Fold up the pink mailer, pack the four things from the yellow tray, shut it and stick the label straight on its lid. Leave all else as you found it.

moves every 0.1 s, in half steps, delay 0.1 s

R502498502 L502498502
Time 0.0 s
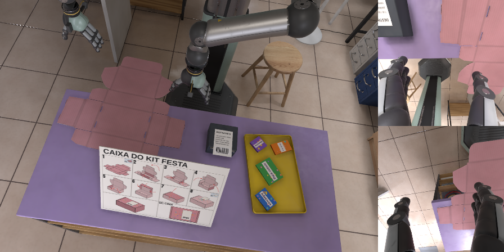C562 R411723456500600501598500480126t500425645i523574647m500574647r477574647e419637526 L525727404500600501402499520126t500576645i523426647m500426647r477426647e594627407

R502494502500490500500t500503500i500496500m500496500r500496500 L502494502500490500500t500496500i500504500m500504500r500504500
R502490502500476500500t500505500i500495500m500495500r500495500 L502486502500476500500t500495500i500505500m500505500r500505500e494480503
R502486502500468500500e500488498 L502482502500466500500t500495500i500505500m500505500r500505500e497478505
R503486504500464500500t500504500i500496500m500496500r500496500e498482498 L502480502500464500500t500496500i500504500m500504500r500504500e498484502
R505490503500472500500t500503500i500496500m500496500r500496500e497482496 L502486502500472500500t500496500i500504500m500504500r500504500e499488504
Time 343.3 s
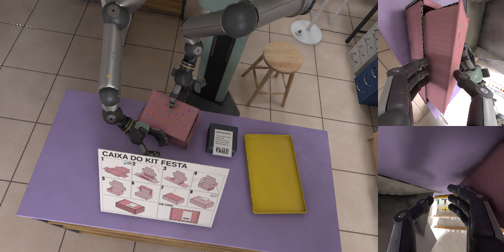C562 R498758355577557470536500593028t500476645i523522647m500522647r477522646e454677447 L511742401475575439471434431049t500534645i523468647m500468647r477468647e552632405

L511506516549500480500i500501500
L509510517555500479500t500496499i500500499m500499500
L507514513553500479500i500499499m500499500
Ri500499500 L503516507549500480500
L503518506534500487500
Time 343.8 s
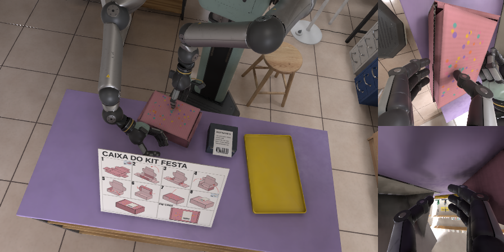C562 R499758355576557470537500593029t500476645i523523647m500522647r477522646e453677447 L513745405492598480463478410047t500534645i523469647m500469647r477469647e571632390

L503516504521500494500t500497500
L502512502511500496500
L504506499
L504506501t500499500
L504504501
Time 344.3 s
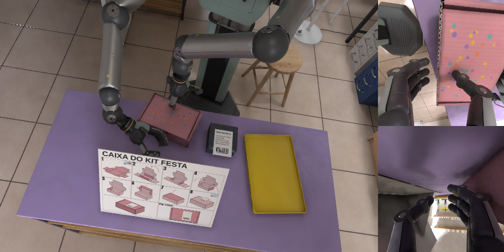C562 R499758355576557470537500593029t500476645i523522647m500522647r477522646e453677447 L513747406498600494462493408045t500532644i523468646m500469647r477469647e573635388

L504494501t500500501
R498494500498500502500t500501500i500498500m500498500r500499500 L508480498504496501500t500498501i500502500m500502500r500502500e515484495
R482468493499504515500t500505500i500495500m500495500r500496500 L526450487514484511500t500496500i500505500m500505500r500505500
R469438488499508529500t500508500m500492500r500492500 L552430472527472523500t500495500i500508500m500509500r500505500
R477420496501510545500t500504500i500495500m500495500r500494500 L572440453532462528500t500495500i500505500m500505500r500505500
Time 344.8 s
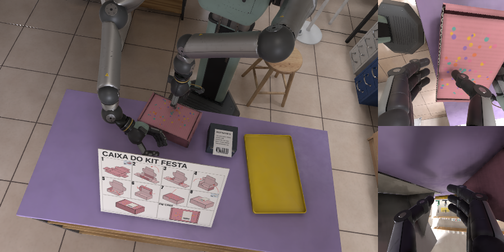C562 R495754353571562468538503592024t500478645i523519647m500519647r477520646e448671449 L516740404492600501470499405041t500530645i523471646m500471647r477472647e589630382

R490416512499512557500t500504500i500495500m500495500 L586462438532456530500t500495500i500505500m500505500r500505500
R499418527499514567500t500504500i500495500m500496500r500496500 L589472434530454531500t500495500i500504500m500504500r500505500
R505428538500516573500t500504500 L591474431530454531500t500495498m500503499r500503499e690534514
R513448557499512559500t500504498i500498499m500498499 L589474434532454530500t500499500i500501500m500501500r500501500
R519466578498508543500t500500501i500499500m500499500r500500501 L589476432532454530500t500498500i500501500m500501500r500501500
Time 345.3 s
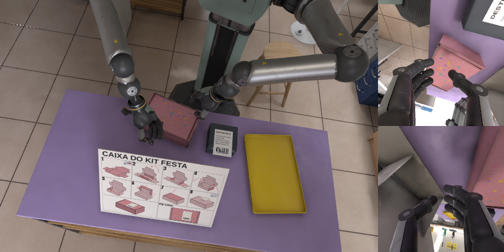C562 R492736357528588462542524588011t500484645i523513647m500513647r477513646e442651451 L536731389463591518504521402028t500523645i523478646m500478647r477478647e632636379

R520482594500506531500t500501500i500499500m500499500r500499500 L588490430538458525500t500494498i500503499m500504499r500504499
R522488602501504524500t500506498i500497499m500497499r500497499 L586502428542464518500t500500501i500501500m500501500r500501500
R522492604502504522500t500501500i500500501m500500501r500499500 L586508428544468516500
R523492606502504520500i500501500m500501500e518468486 L585510426546468517500e535528524
R526490603502504520500e535442473 L586512428546468517500e523526514
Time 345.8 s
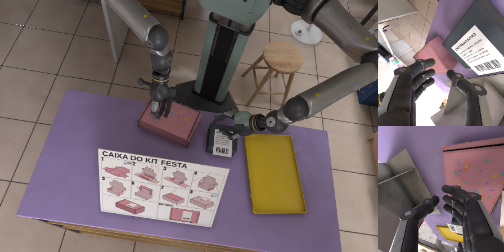C562 R497730382498592460537538585005t500488644i523511646m500511646r477511646e442642452 L559728369437571530529558424024t500521645i523479646m500480646r477480646e663647391

R525490599502504520500e560422462 L584510431544468516500m500499500
R515494568501504514500e549442470 L577522436547466519500
L560538443545464524500
L535554459541466524500
L508562476535470524500
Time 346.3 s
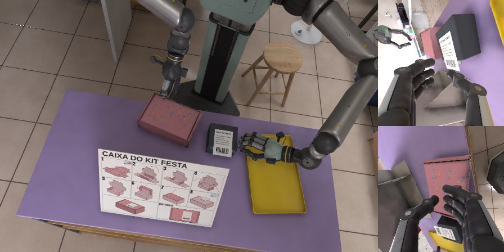C562 R502728400484590460534543584008t500487644i523512646m500512646r477512647e450628446 L582735349414541531532590471026t500523645i523479646m500479646r477479646e667662395

R499500504502500500500 L495566487531472522500
L499552494524478518500
L500522500510488508500
hold
R498500502 L494498503
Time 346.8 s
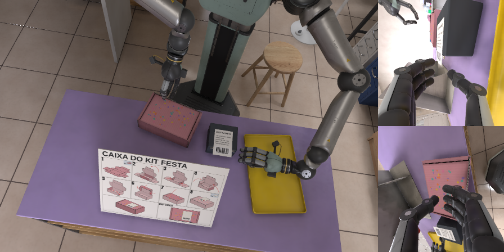C562 R501728401484591461534542584008t500487644i523512646m500512646r477512647e451628446 L582747345405523522522597495026t500523645i523479646m500479646r477479646e664677398

hold
hold
hold
R499498504 L495496505
R497498505
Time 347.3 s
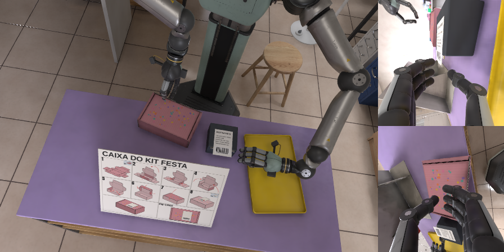C562 R501728400484591461534542584008t500487644i523512646m500512646r477512647e451628446 L582747345405523522522597495026t500523645i523479646m500479646r477479646e665677398

L497496505
hold
hold
L496500503
L485508505501500504500
L469516508502500508500t500498499i500501500m500501500r500501500
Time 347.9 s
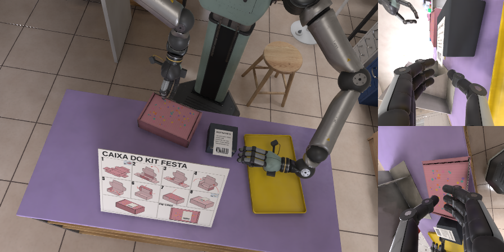C562 R501728401484591461534542584008t500487644i523512646m500512646r477512647e450628446 L581747345405523522522597495026t500523645i523479646m500479646r477479646e665677398

L457514510502500508500t500497499
L451506512501500506500t500493497i500503499m500503499r500503499
L449500512t500497500i500502500m500502500r500502500
L452498514t500497500i500504500m500504500r500504500
L458498512t500498502
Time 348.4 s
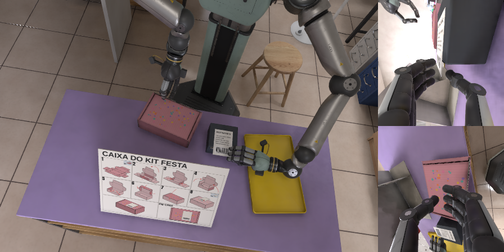C562 R501728401484591461534542584008t500487644i523512646m500512646r477512647e450628446 L569749348404517522517599496019t500518644i523481646m500481646r477481646e659684397

L465498511t500497501i500504501m500504501r500504501
L477498507t500496500i500504500m500504500r500504500
L487498505t500498499i500501500m500501500r500501500
Lt500493498i500503499m500503499r500503499
Lt500499500i500501500m500501500r500501500
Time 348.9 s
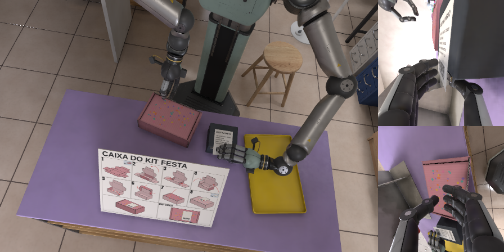C562 R501728401484591461534542584008t500487644i523512646m500512646r477512647e450628446 L562750349404517522517598496012t500515645i523486647m500486647r477486647e658685397

Lt500499500i500501500m500501500r500501500
Lt500492496i500505498m500505498r500505498
Lt500499501i500502500m500502500r500502500
Lt500498502i500504501m500504501r500504501
Lt500500502
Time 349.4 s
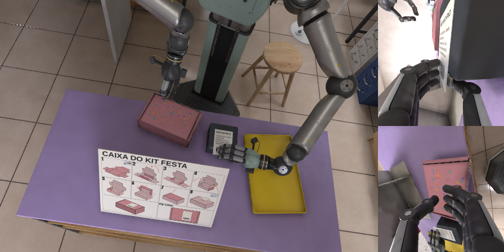C562 R501728401484591461534542584008t500487644i523512646m500512646r477512647e450628446 L562750349404517522517598496003t500510643i523489646m500489646r477489646e658685397

Lt500497500i500504500m500504500r500504500
L498496502t500496500i500506500m500506500r500506500
L498494502494500501500t500492496i500505498m500505498r500505498
L498488502486500501500t500483491i500509495m500509495r500508496
L498482502480500502500t500476485i500513493m500514493r500510494
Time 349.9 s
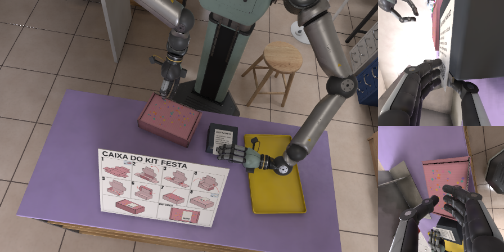C562 R501728401484591461534542584008t500487644i523512646m500512646r477512647e450628446 L562749349404518521516598491000t500507644i523494646m500491647r477497645e659684397

L500472502476500503500t500478487i500511495m500515493
L500458500474500503500m500517493
L499446496476500503500m500518492
L497434496486500501500t500487492i500504498m500518492r500499501e522460498
L497426496t500486492r500499501
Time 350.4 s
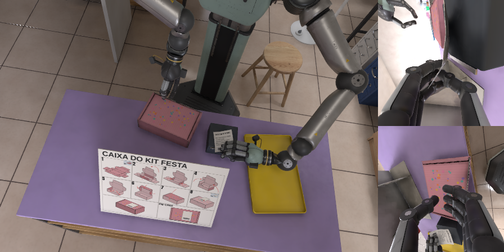C562 R501728401484591461534542584008t500487644i523512646m500512646r477512647e450628446 L562739349403519517514595473000t500502642i523498644m500490647r477504641e664679398

L500450498m500519491
Li500506498m500520491r500501500
Lt500485491
Lt500484491
Lm500521490r500502499
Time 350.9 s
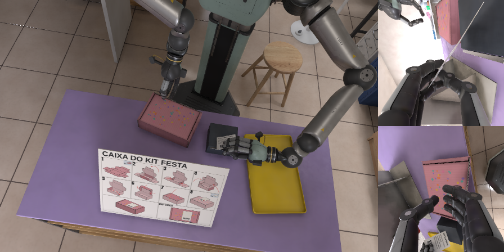C562 R501728401484591461534542584008t500487644i523512646m500512646r477512647e450628447 L562731348403520517514595472000t500502642i523498645m500490647r477504641e667673398

Lt500483490i500507497
Lm500522490
L501498504
hold
hold
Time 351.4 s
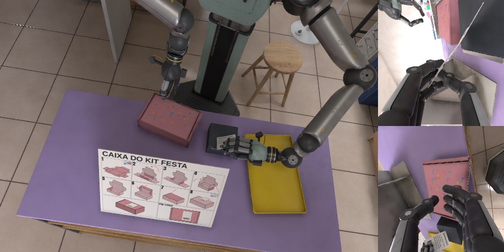C562 R501728401484591461534542584008t500487644i523512646m500512646r477512647e450628447 L562731348403520517514595472000t500502642i523498645m500490647r477506641e667673398

Lm500523489
hold
R486502511 L486488511502504502500t500488494i500504499m500517493r500498502
R462508524 L460472524507510503500t500493497i500501500m500514494r500495503
R445512531 L438466537509514502500t500496498i500499500m500513494r500494503
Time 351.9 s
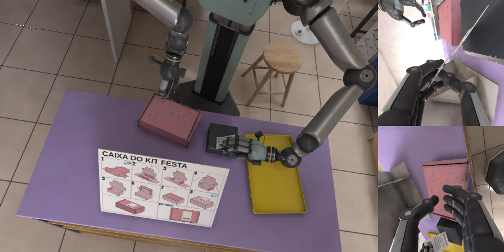C562 R498729403484591461534542584008t500487644i523512646m500512646r477512647e447629450 L559728350404518521512596474000t500503643i523497646m500490647r477504642e666673397

R439514534 L425474543508514500500t500498499i500498500m500512495r500495502
R439514534e448510557 L421486546508512500500t500499500m500510496r500496502
R441514534500498500500 L423496544509508502500t500499500i500499500m500509496r500497501
R443512532 L425502543507508503500t500499500m500508497r500497501
R443514533 L423504544504508501500t500499500m500507497
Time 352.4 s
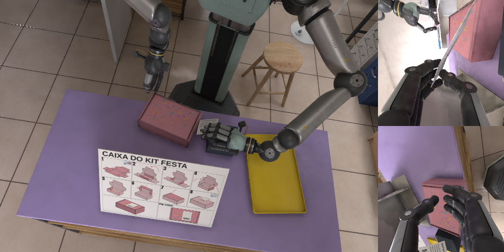C562 R483733410485591461533542584008t500487644i523512646m500512646r477512647e435632462 L540725360406515531509598480000t500505644i523494646m500491647r477498645e659675393

R456510527 L423502544504508501500t500499500r500498501
R476504515 L421502544506508501500t500499500
L423504544506506501500t500499500m500506498
L425506541504506501500e442518483
L425508541502504502500t500499500
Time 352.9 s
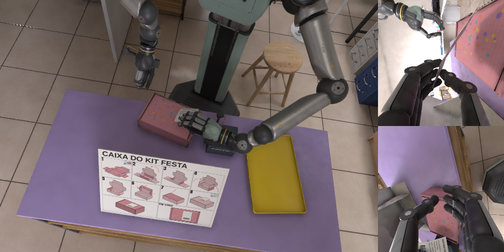C562 R475735415485591461533542584008t500487644i523512646m500512646r477512647e428635474 L519727372409512539506599485000t500505644i523494646m500491647r477496646e646682389

L424508539
L441508534t500500499i500502499
L473502518
Lm500506497
L502498502500500500500t500499500i500501500
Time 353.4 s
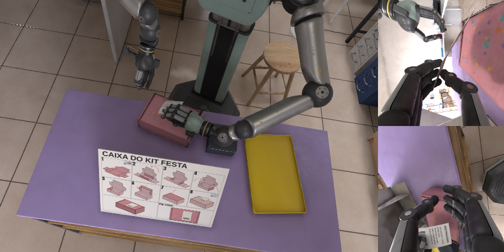C562 R475735415485591461533542584008t500487644i523512646m500512646r477512647e428635474 L505729379409511540506599486000t500506644i523495646m500492647r477496646e635686387

hold
hold
hold
R502498502 L502498500
L504498499
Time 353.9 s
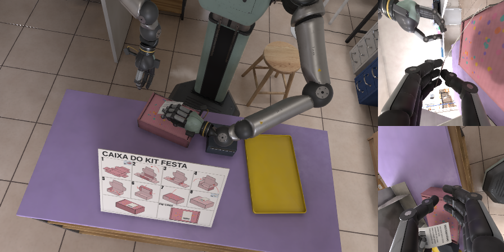C562 R475734414485591461533542584008t500487644i523512646m500512646r477512647e428635474 L505729379409511540506599486000t500507645i523495646m500492647r477496646e635686387

hold
hold
hold
L498506502499506504500
L496516503497514507500
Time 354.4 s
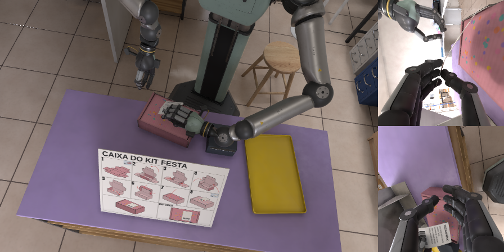C562 R476734414485591461533542584008t500487644i523512646m500512646r477512647e428635473 L505729379410510542504599485000t500507645i523495646m500492647r477496646e634687387

L496522503494518509500
L496524503488518513500
L499524504480516514500
L501522506474514515500
L501518504473512518500
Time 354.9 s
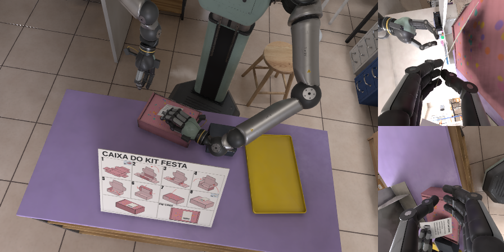C562 R476734414485591461533542584008t500487644i523512646m500512646r477512647e428635473 L504735379416507553492596474000t500507645i523495646m500492647r477496646e625688386

L501512504475508517500
L501506504485504509500
L502502502494502503500
hold
Lm500504498
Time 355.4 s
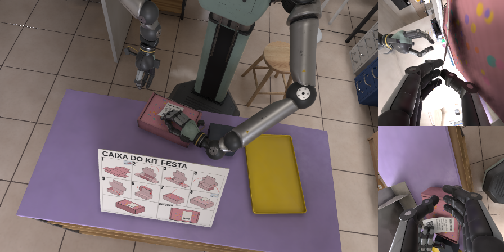C562 R476734414485591461533542584008t500487644i523512646m500512646r477512647e428635473 L504738380418507557481590461000t500507645i523495646m500492647r477496646e620687385

R506498501
R531498490498500500500
R557498479494500503500e544490424
R570500474494502503500
R572500474494502503500
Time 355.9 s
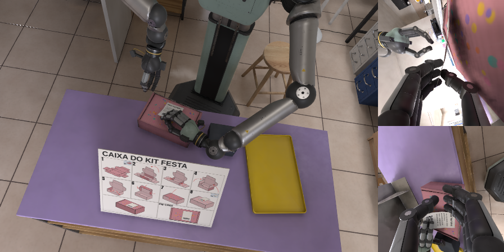C562 R483734411484590459533544583008t500487644i523512646m500512646r477512647e433634465 L504738380418507557481590462000t500507645i523495646m500492647r477496646e620687385

R569502476494500503500
R568504474494500501500
R568510474494500501500e574500432
R564516475493500503500e592488431
R558528474491500504500e586502440
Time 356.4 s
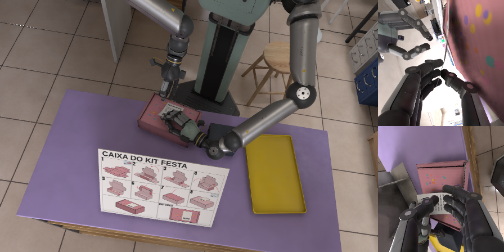C562 R503737402481586453532550580008t500487644i523512646m500512646r477512647e457633440 L504738380418507557481590462000t500507645i523495646m500492647r477496646e620687385

R547536479491500504500
R528526488
hold
hold
hold
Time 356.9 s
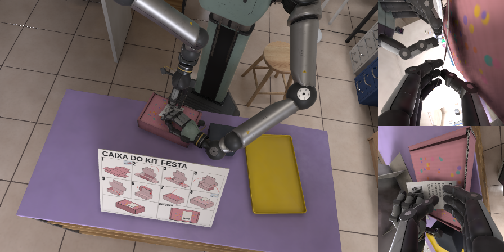C562 R510742399479584450531554578008t500487644i523512646m500512646r477512647e467637433 L505738380418507557481590462000t500507645i523495646m500492647r477496646e620687385

hold
hold
R498508500506500497500
R498514498513500493500 L501498506
R498514498513500495500 L502498508
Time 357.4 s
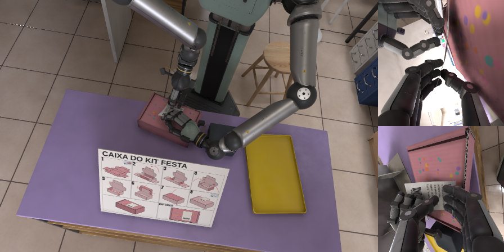C562 R510743399481586452532551580008t500487644i523512646m500512646r477512647e465637434 L505738380418507557481590462000t500507645i523495646m500492647r477496646e620687385

R498510500509500496500 L502500510498500500500
R500508502 L504500509
R500508502502500500500 L503500507498500502500
R500508502
R500506502 L499498504
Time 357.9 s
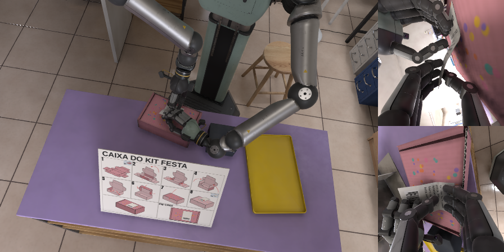C562 R510746398483589458533545583008t500487644i523512646m500512646r477511646e462639435 L505738381418507557480590461000t500507645i523495646m500492647r477496646e621687385

Ri500500501m500500501
Ri500501501m500501501r500502500
Rr500503501
hold
Rr500504501 Lm500503499
R498506502i500503502m500503502r500504502 L498496500t500499500m500501500
L498494498t500501500i500499500m500499500
